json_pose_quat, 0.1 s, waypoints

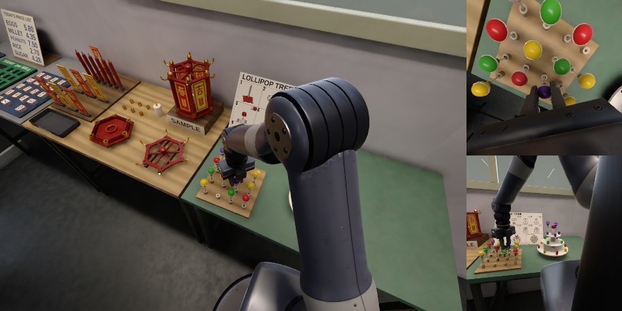R 368 343 93, 0 -1 -100, 74 -67 0, 25. Base. Camera 8 187 757, 55 26 -80, 42 -91 0
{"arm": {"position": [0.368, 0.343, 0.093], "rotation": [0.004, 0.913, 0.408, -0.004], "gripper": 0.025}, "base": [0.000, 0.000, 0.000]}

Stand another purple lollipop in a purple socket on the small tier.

{"arm": {"position": [0.371, 0.335, 0.157], "rotation": [0.005, 0.913, 0.407, -0.001], "gripper": 0.019}}
